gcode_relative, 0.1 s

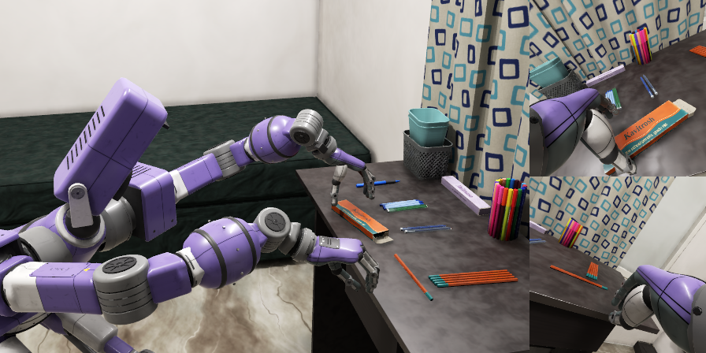R 712 243 46, 39 27 -88, 79 39 47, 11, tips 15 34 124, 21 60 125, 4 60 125, -12 60 122. L 532 569 53, 16 -8 -98, -61 -79 -3, 85, tips 15 3 124, 21 -97 126, 4 -97 125, -12 -98 122. Camera 1115 -699 729, -51 76 -41, 83 55 -1

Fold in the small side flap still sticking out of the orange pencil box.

T1 G91 G1 X-0.2 Y-0.2 Z-0.5 A0.0 B0.0 C0.0 S10.8
T2 G91 G1 X0.0 Y0.0 Z-1.5 A0.0 B0.0 C0.0 S81.8
T2 M100 (thumb) -0.2 -2.5 0.3
T2 M100 (index) 0.1 2.0 0.0
T2 M100 (middle) 0.0 2.9 0.0
T2 M100 (ring) 0.0 2.8 0.0
